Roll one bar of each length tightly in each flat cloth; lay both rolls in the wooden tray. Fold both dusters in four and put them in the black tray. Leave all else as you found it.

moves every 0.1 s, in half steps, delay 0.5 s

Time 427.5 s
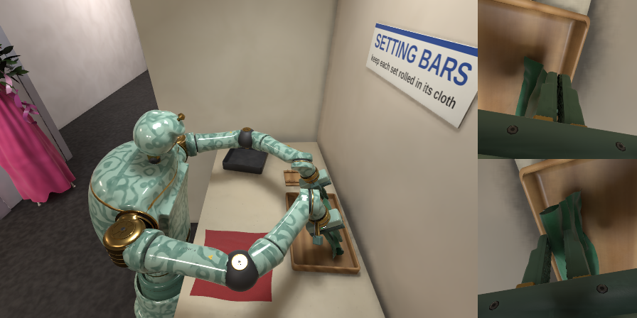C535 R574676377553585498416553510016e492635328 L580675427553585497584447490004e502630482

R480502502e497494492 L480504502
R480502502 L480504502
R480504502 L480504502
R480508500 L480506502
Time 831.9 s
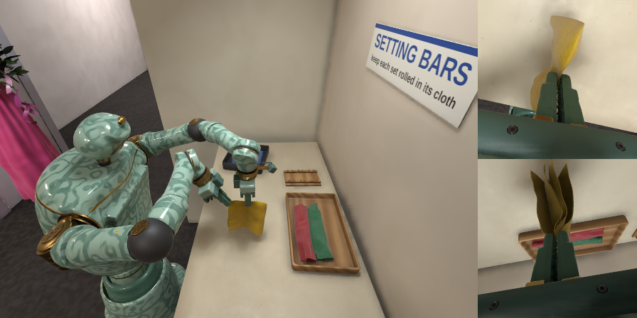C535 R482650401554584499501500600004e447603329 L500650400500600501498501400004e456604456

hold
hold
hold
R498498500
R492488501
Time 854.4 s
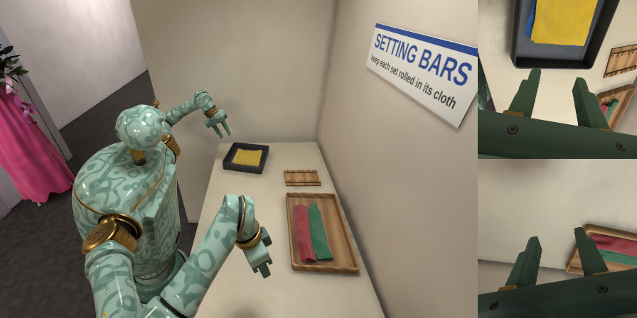C535 R507644336525597503464507593041e449614282 L475648519545589487585454476040e390635541

hold
hold
hold
hold
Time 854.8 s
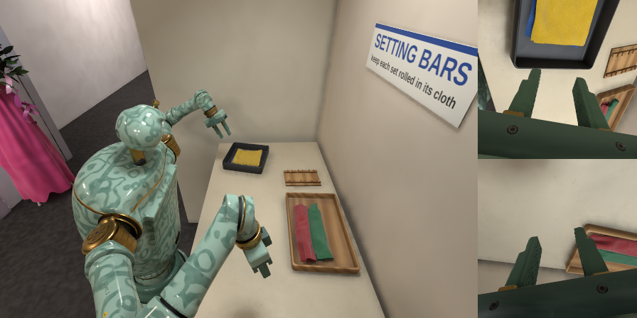C535 R507644336525597503464507593041e449614282 L476648519545589487585454476040e390635541

done
